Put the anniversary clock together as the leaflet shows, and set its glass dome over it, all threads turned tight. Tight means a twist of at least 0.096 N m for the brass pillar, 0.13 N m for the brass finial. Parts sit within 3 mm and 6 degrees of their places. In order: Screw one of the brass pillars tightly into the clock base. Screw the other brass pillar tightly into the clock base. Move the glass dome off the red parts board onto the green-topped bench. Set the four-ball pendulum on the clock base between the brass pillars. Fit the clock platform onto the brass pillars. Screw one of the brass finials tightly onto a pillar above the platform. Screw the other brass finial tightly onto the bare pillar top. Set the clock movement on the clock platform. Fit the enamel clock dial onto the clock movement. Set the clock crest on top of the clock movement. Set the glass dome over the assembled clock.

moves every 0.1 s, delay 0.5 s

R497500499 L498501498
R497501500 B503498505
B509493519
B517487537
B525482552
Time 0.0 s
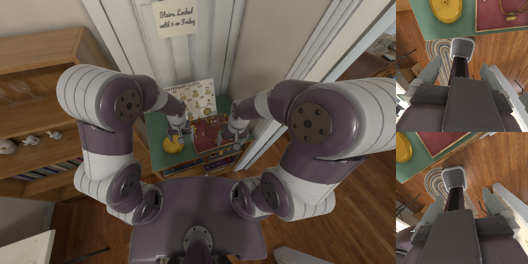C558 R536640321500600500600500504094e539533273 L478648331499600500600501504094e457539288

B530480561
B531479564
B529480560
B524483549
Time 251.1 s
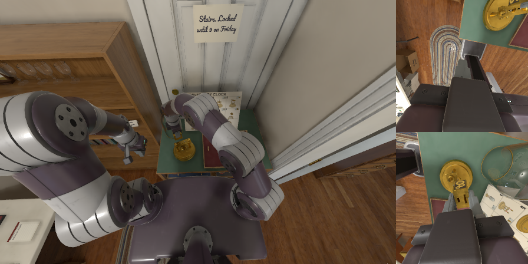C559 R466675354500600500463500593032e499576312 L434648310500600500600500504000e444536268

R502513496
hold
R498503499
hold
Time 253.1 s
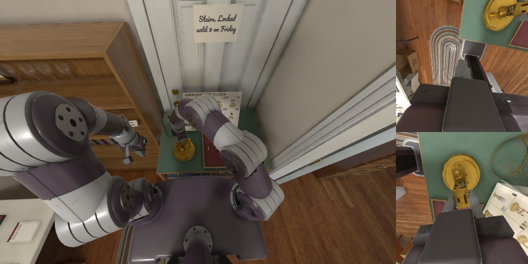C559 R472684350500600501464499593032e500577312 L433648310500600500600500504000e444536268

hold
hold
R498501498500500500512
hold
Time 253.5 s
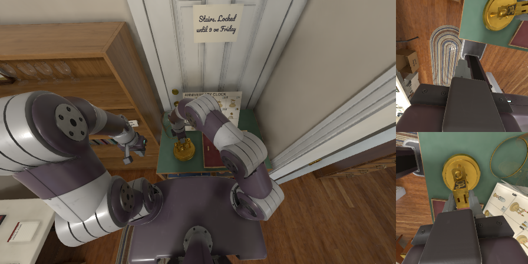C559 R472684350501600500464500593032e500577312 L434648310500600500600500504000e444536268

hold
hold
hold
hold
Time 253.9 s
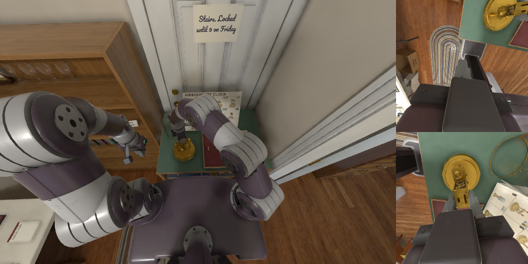C559 R472684350500600501464499593032e500577312 L434648310500600500600500504000e444536268

hold
R499492499
R502483498
R515480494500501500500
R530484490499503500497
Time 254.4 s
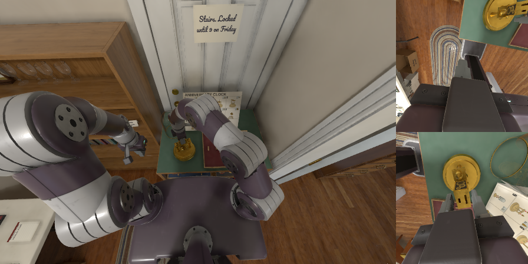C559 R472684349500600501464499593044e500577312 L434648310500600500600500504000e444536268

R543497487499505500500 L498501498
R550511484499506499500
R553518483500506499500
R553519483500506499500
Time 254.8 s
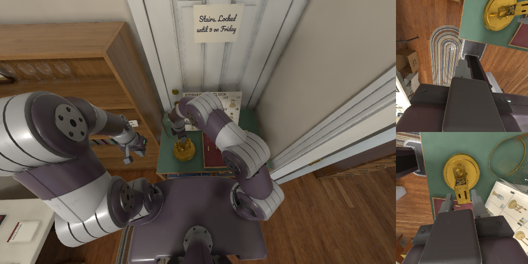C559 R474679349500600501464499593044e501574311 L434648310500600500600500504000e444536268

R554518483500506499500
R553518483500505499496
R553518483500505499500
R554518483500506499500
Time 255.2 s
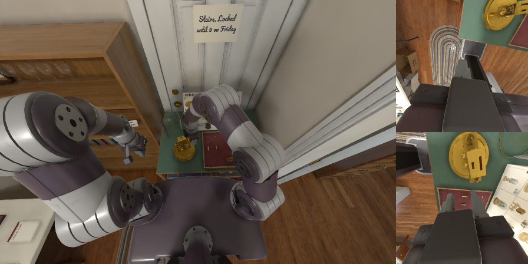C559 R496680344499600500472499596041e513565310 L434648310500600500600500503000e444536268

R554518482500506499500
R553518482500506499497
R553518483500506499500
R553518483500506498500
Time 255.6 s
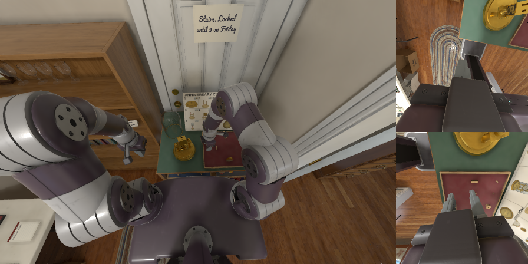C559 R519688338499600500479500598037e525566312 L433648310500600500600500504000e444536268

R549517484500505498500e549519497 Le503499502
R543515486500505499500e545518493 Le503498502
R531511489500504499500e535515493 Le503498502
R520507493500502499497e525512494 Le503498502
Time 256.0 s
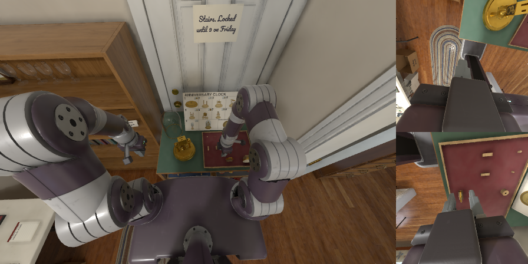C559 R540695332498600500487500599034e537568315 L433648310500600500600500504000e444536268

R509503496500501498497e517509497
R502501498500500498497e512506501
R499500499500500499500e510505502
R499501499e510505503
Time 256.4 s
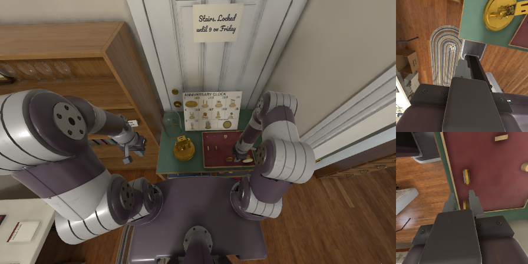C559 R561701326499600500495500600034e556575313 L433648310500600500600500504000e443536269

Re509505503
hold
hold
hold
